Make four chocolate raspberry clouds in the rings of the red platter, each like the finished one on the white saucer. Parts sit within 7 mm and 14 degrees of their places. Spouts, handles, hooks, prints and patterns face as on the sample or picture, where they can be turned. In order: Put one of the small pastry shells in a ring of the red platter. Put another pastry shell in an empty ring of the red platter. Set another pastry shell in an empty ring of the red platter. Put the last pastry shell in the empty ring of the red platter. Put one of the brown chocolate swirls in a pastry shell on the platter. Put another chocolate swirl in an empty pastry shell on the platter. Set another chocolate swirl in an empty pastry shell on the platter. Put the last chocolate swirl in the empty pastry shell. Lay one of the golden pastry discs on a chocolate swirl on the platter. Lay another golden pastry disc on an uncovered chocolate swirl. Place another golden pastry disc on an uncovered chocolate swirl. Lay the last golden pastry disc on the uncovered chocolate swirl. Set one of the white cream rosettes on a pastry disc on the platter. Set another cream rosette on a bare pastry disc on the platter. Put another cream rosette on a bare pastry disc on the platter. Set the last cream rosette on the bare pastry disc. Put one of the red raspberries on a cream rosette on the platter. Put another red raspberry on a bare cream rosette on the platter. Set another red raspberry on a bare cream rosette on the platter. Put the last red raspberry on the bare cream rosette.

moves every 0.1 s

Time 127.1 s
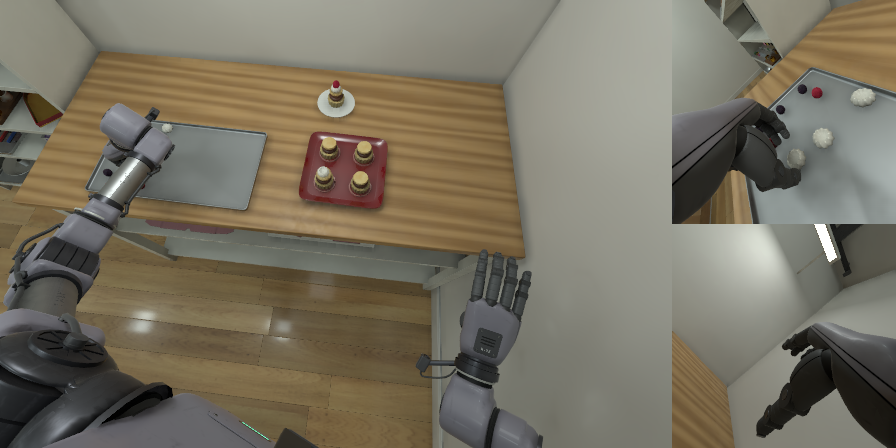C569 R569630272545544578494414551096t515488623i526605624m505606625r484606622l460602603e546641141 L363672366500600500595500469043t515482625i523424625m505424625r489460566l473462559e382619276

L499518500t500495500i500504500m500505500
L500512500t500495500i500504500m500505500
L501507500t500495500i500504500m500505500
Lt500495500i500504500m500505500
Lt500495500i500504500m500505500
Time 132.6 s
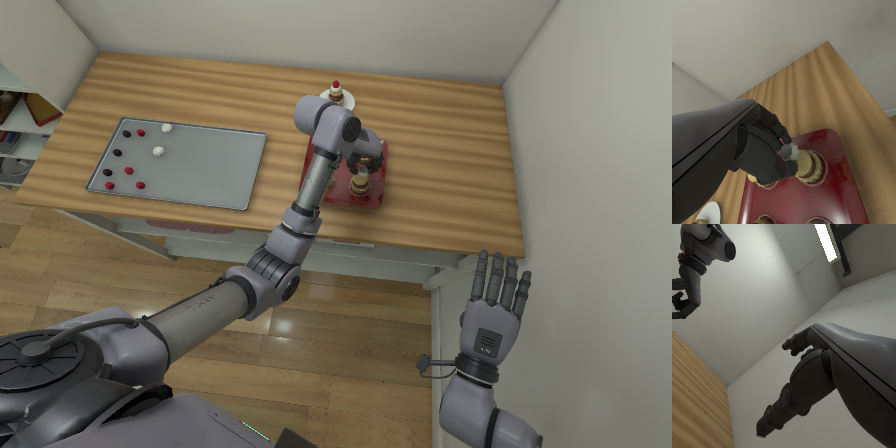C569 R569630272545543578494414551096t515488623i526605624m505606625r484606622l460602603e546641141 L519656348500600501402500480023t515472625i522433625m505435626r489459561l473461555e470636276

hold
L499507500
L499513500499500500500
L499516500
L500513501
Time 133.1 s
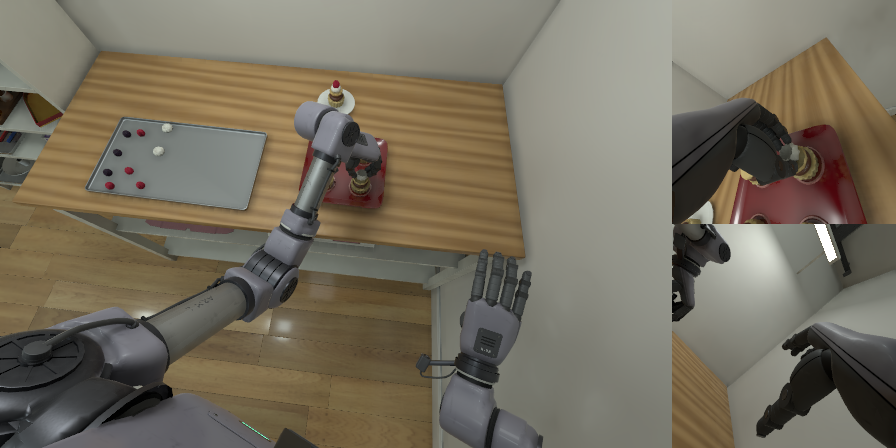C569 R569630272545544578494414551096t515488623i526605624m505606625r484606622l460602603e547641141 L519661348500600500402500480023t515472625i522433625m505435626r489459561l473461555e469636275

L500510500
L500506500
hold
Lt499495499r500500499l500500499
hold
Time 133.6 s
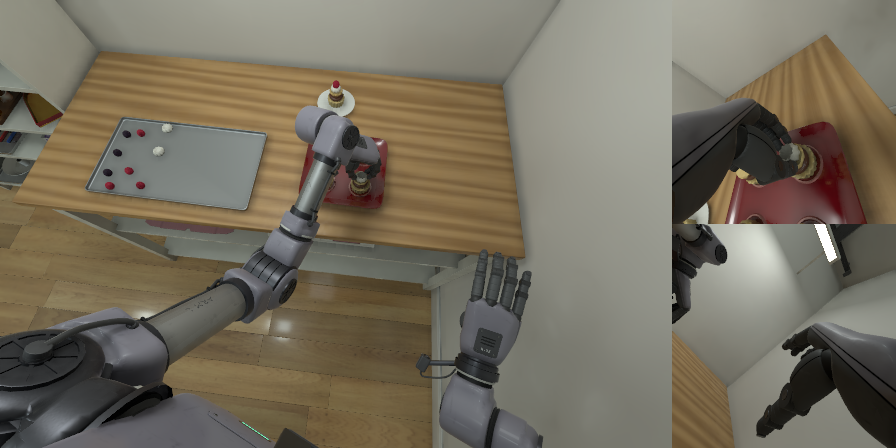C569 R569630272545544578494414551096t515488623i526605624m505606625r484606622l460602603e547641141 L519663348500600500402500480023t515472625i522433625m505435626r489459561l473461555e468637274

hold
L500501500500499500500t500497499i500501500m500502499
Lt501500500i500499500m500501500r500500501l500500501
L500500499500498500500t501500500m500499500
Lt500501500i500499500
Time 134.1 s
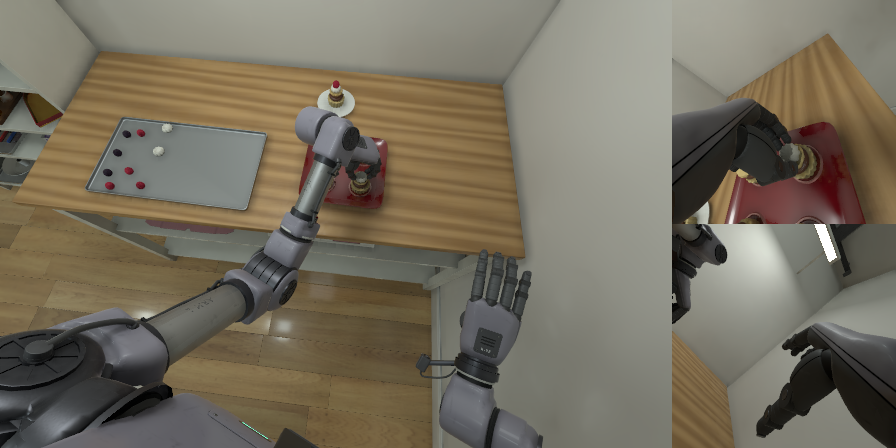C569 R569630272545544578494414551096t515488623i526605624m505606625r484606622l460602603e547641141 L519663348500600500403500478026t515474625i522432625m505434626r489459561l473462555e468637274

L500500500500498500500t500501500i500499500m500498500
L500498500i500498500
L500494500t500505500i500495500m500494500
L500490501t500508499i501491500m500491499r500500502l500501502
L499485507t500510499i501489500m500490499r500501504l500501503
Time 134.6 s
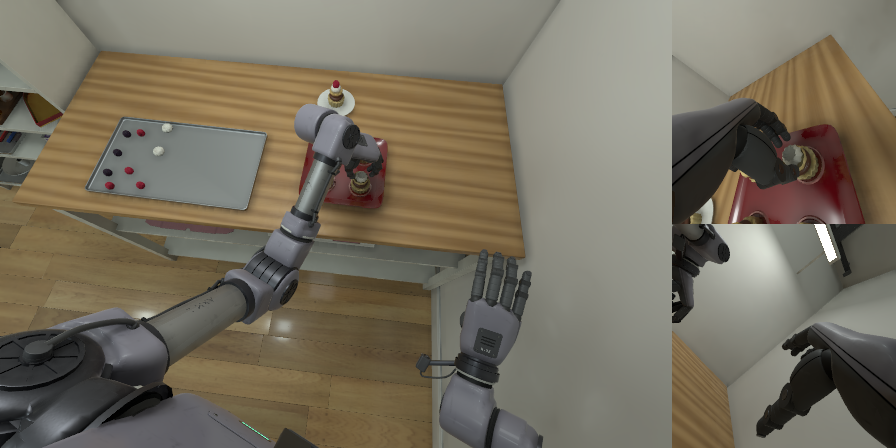C569 R569630272545544578494414551096t515488623i526605624m505606625r484606622l460602603e547641141 L519660349500600500403500476039t515480624i523425625m505426625r489459562l473462556e469637274

L498483513500501500500t500511500i501488501m500490500l500501503
L496487518500502500500i501493500l500500502
L496494518500502500500t500504500i500498500m500496500r500500501
L498498512i500501500r500500501l500500501
L500499504i500502500
